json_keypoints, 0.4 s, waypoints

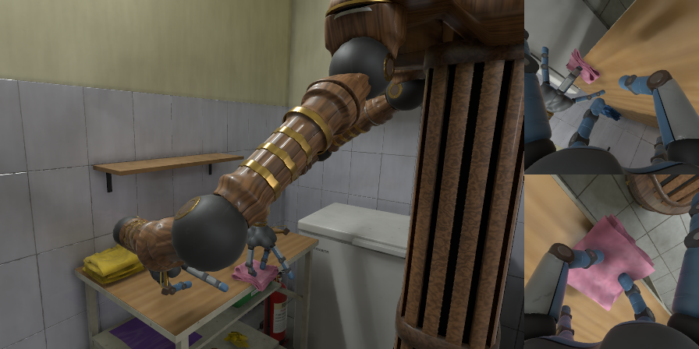R 500 3 30, 0 0 -100, -10 99 0, 41, tips 0 -31 178, 137 0 165, 0 30 177, -137 0 165. L 554 286 110, 0 -71 -71, 0 71 -71, 40, tips 0 29 179, 145 0 159, 0 -30 179, -146 0 158. Base. Camera -132 897 592, 56 -81 -17, -82 -58 3
{"right": {"points": [500.7, 2.5, 150.1, 503.6, -27.6, 30.0, 497.2, 33.0, 30.1], "thumb": [0.0, -30.6, 177.7], "index": [136.9, 0.1, 165.1], "middle": [-0.3, 29.8, 177.2], "ring": [-136.8, 0.4, 164.9]}, "left": {"points": [553.3, 370.6, 194.2, 553.8, 306.8, 88.3, 553.8, 264.4, 130.9], "thumb": [0.0, 29.5, 178.9], "index": [144.6, -0.1, 158.9], "middle": [-0.1, -30.2, 179.2], "ring": [-145.8, 0.2, 157.5]}, "base": [0.0, 0.0, 0.000]}

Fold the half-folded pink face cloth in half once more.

{"right": {"points": [500.5, 2.4, 153.5, 503.4, -29.2, 33.5, 496.7, 34.4, 33.6], "thumb": [0.0, -31.4, 178.2], "index": [142.9, 0.1, 160.8], "middle": [0.4, 31.8, 177.9], "ring": [-143.0, 0.4, 160.5]}, "left": {"points": [553.3, 370.6, 194.2, 553.8, 306.7, 88.3, 553.8, 264.3, 130.8], "index": [145.9, -0.1, 157.9], "middle": [-0.1, -30.8, 178.4]}}
